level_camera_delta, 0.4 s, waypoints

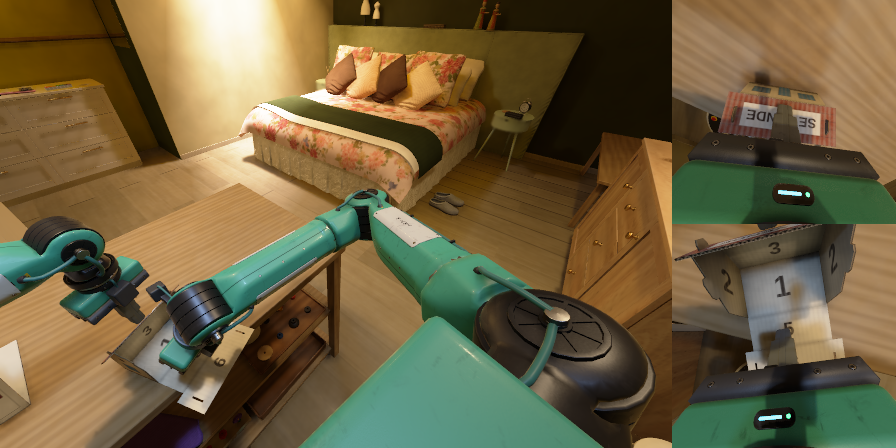R -292 527 235, -45 89 13, 31 1 95, 0. L -409 479 280, 0 100 1, 31 -1 95, 0. Base. Camera 573, 0 64 77, 100 0 0

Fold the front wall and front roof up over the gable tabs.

R576480485491499470501 L500500500500500500501 B500500500
